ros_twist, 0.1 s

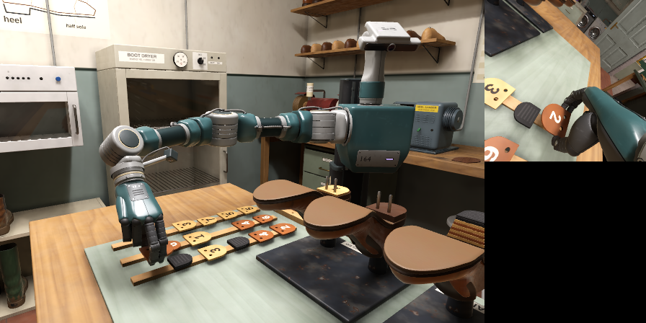R 540 -592 890, 1 0 -100, 81 59 1, 52, tips 15 13 124, 23 80 125, 6 80 125, -10 40 59, -21 40 53. Base. Camera 1098 -396 1208, -97 -2 -23, -3 100 1

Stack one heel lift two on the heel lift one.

twist: {linear: {x: -0.105, y: 0.151, z: 0.119}, angular: {x: 0.00, y: 0.00, z: 0.00}}
gripper: {position: 0.036}
thumb: {thumb_x: 0.000, thumb_y: -0.010, thumb_z: -0.001}
index: {index_x: 0.006, index_y: 0.010, index_z: 0.006}
middle: {middle_x: 0.000, middle_y: 0.000, middle_z: 0.000}
ring: {ring_x: 0.000, ring_y: 0.000, ring_z: 0.000}
little: {little_x: -0.005, little_y: 0.010, little_z: -0.011}
cmd_vel: {linear: {x: 0.000, y: 0.000}, angular: {z: 0.00}}
